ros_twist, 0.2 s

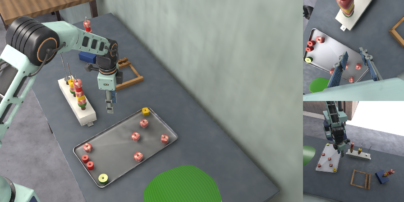R 562 -128 118, -1 0 -100, 97 23 -1, 45. Base. Camera -187 -550 1042, 65 22 -73, 33 -95 1

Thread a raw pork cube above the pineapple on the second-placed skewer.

twist: {linear: {x: -0.083, y: -0.189, z: -0.063}, angular: {x: 0.00, y: 0.02, z: -0.70}}
gripper: {position: 0.045}
cmd_vel: {linear: {x: 0.000, y: 0.000}, angular: {z: 0.00}}
